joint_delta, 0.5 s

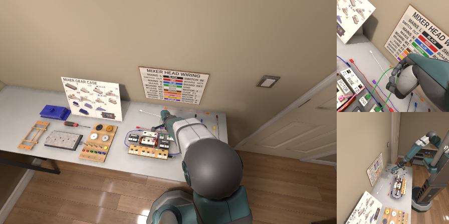R joints -96 48 99 -6 11, -28 621 202, -12 4 -99, 4 100 3, 0, tips 18 37 105, 19 56 106, 7 44 74. Torso joints 813. Base. Head 82 58. Camera -51 241 931, 7 52 -85, 99 -14 0

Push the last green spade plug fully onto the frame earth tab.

R525684310559625502t500498501i499503501m500500500 B500500500
